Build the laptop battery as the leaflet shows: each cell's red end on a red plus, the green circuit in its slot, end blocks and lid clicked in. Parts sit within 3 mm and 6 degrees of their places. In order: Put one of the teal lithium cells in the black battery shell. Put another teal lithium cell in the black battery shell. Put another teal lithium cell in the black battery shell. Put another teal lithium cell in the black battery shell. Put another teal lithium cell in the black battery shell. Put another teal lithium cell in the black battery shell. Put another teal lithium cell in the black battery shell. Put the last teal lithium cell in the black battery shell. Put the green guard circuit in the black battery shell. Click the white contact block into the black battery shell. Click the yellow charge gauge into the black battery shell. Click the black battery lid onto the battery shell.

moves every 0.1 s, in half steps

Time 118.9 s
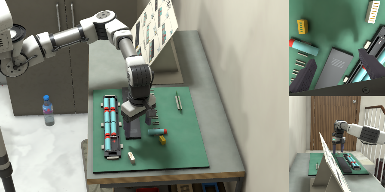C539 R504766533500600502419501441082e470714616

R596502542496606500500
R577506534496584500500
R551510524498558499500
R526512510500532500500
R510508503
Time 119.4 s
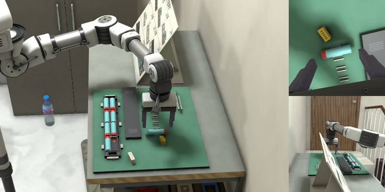C539 R519768539499600500400499493082e471719616

R502504501
hold
hold
R499518497501498498500
R499534497501494498500
R499532497e502520501
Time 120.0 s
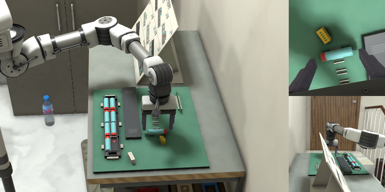C539 R519772539500600501400500491082e472720616

R501516498498498499475e502516501
hold
R500500500500500500500
hold
hold
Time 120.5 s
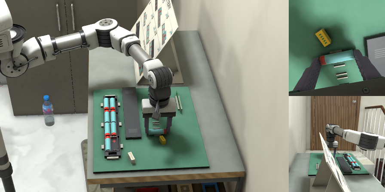C539 R519774539500600500400500490064e472722616

hold
R500498500
R500490500
R500478500
R500462500
R498454499500496500500
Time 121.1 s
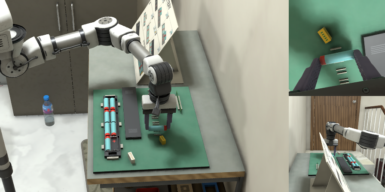C539 R519769539500600500400500490064e472720616

R487464495500484500500
R473482487502468501500
R454494477504442500500
R437498470505422498500
R425498466505410498500
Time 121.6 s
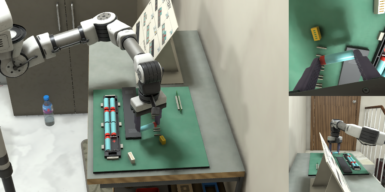C539 R510765534500600503411501454064e471715615

R424500465504406497500
R424500465505406496500
R424500465505406496500
R425500466505408496500
R431502468505414496500
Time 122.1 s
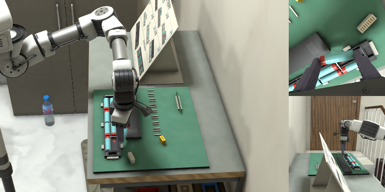C539 R488765525500600507482507402064e470707611

R447506475505434496500e502484476
R468510484504456497500
R483512493
R495508497500494500500
R500504500
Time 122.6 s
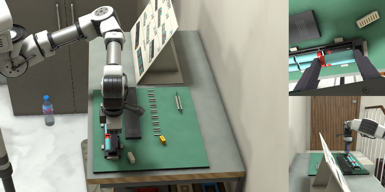C539 R482767522499600509509509401064e471705607

hold
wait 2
R500508500500498500500
R500514500
R500516500
R501512498
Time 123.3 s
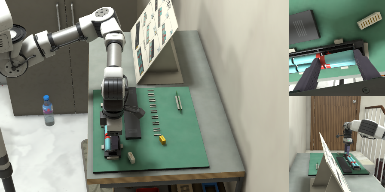C539 R482770522499600509510509401064e471706607

R499506497
R500502496
R499504497498500499500
R500506500
R500508500496500500500
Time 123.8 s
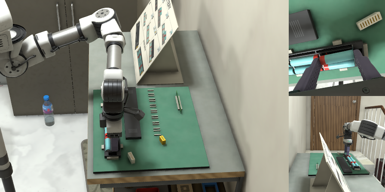C539 R482771522500600508510508401064e471707607

R502510501496500500510
R500508500497500501508
hold
hold
hold
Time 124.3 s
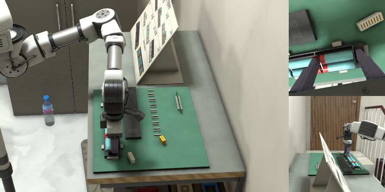C539 R482773521499600506510506401072e471708608

hold
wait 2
R500490500
R500478500500500500460
R501464503500502500460
R508458507500506500460
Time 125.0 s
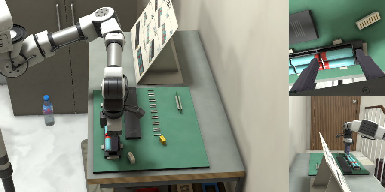C539 R482770522499600506510506401072e471706608

R523468524500520500500
R543486542499536502464
R564498565496554503500
R579500580495566504500
R586500589496574503500
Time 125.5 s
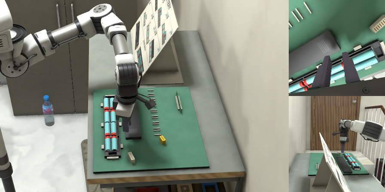C539 R495764534500600504473504404022e468709619

R588500590498576504500
R588502590498576504500
R586502589496576503500
R586502589497576501500
R586500589497576501500
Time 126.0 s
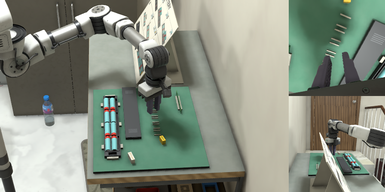C539 R517765557499600502419500441022e464716629

R585500586498574499500
R577500579498568499500
R558500560498552499500
R538500539498534499500
R518500517500518500500
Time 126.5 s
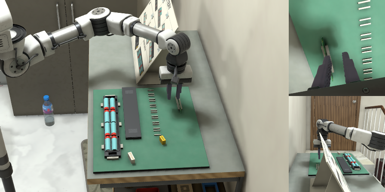C539 R535765574500600500401500489022e464719631

hold
R501500498
hold
hold
R509504512
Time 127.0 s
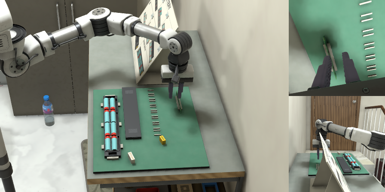C539 R535765575499600500400499492022e464719630

R519510524501498498500
R523520529
R519528527500498500500
R512536516
R505538507
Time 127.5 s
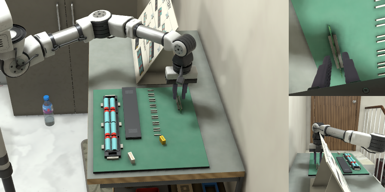C539 R540771581500600500400500490022e465721631

R500528500
R500514500500500500478
hold
R500502500
hold
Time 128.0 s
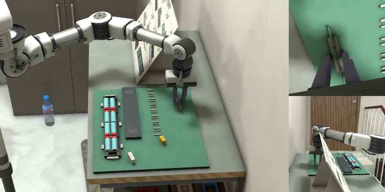C539 R540774581500600500400500490020e465723631

hold
hold
R500498500
R500490500
R500480500
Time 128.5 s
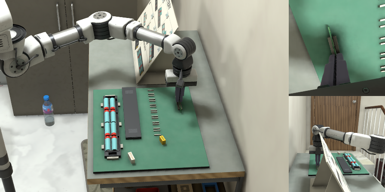C539 R540773581500600500400500490002e465723631

R500464500
R496454498
R479462488
R457482474e488498518
R427494458503500499500
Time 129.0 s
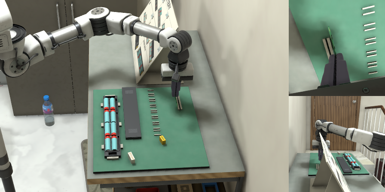C539 R534765577500600500400500490002e463719632

R404498442
R386498433502500501500
R383500431501500503500
R381500430
R381500430504500502500
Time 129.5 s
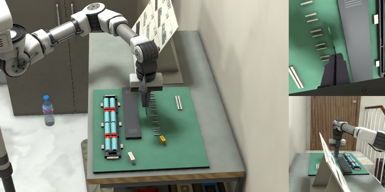C539 R505765561501600502400501490002e459718637

R385500432
R393502436
R417506452501500503500
R447510468e511508488
R475512484e507512495
